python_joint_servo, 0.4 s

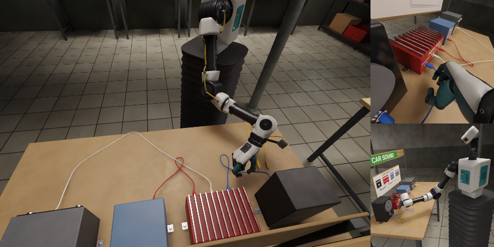R joints 18 25 72 -21 -90 127, 441 -559 60, 35 -25 -90, -59 -81 0, 12, tips 17 28 106, 17 67 108, 6 43 74, -10 41 66, -21 39 60. Torso joints 444. Base. Camera 405 -972 716, -36 57 -74, 82 57 3
arm.servo_j([0.310, 0.428, 1.261, -0.364, -1.575, 2.212])
arm.gripper.move(0.012)
arm.move_thumb(0.017, 0.028, 0.106)
arm.move_index(0.017, 0.067, 0.108)
arm.move_middle(0.006, 0.043, 0.074)
arm.move_ring(-0.010, 0.041, 0.066)
arm.move_little(-0.021, 0.039, 0.060)
torso.move(0.444)
base.move(0.000, 0.000, 0.000)

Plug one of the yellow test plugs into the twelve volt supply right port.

arm.servo_j([0.429, 0.206, 1.135, -0.572, -1.732, 2.421])
arm.gripper.move(0.013)
arm.move_index(0.017, 0.066, 0.108)
arm.move_middle(0.006, 0.044, 0.074)
arm.move_ring(-0.010, 0.041, 0.065)
base.move(0.000, 0.000, 0.001)
